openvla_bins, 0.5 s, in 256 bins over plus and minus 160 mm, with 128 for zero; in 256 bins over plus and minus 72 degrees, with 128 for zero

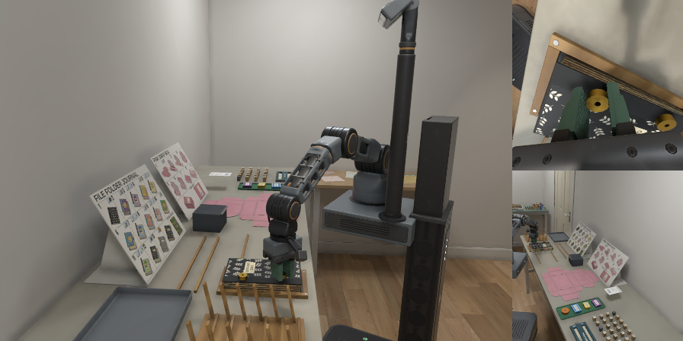R 71 282 1103, 0 97 23, -83 13 -55, 24. Base. Camera 581, 1 -97 -22

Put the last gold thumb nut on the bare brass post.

128 132 129 128 128 128 39 128 128 128
